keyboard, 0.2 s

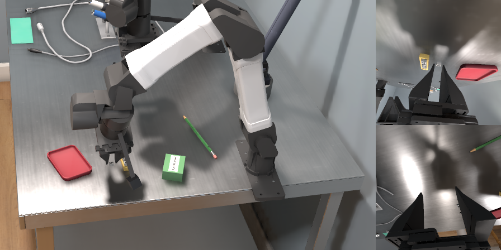R -6 837 1341, 3 100 1, 22 0 -98, 75. L -86 923 1054, -16 85 51, -95 0 -30, 18. Camera 939, 6 61 79, 100 -9 0

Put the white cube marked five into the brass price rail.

L> x18
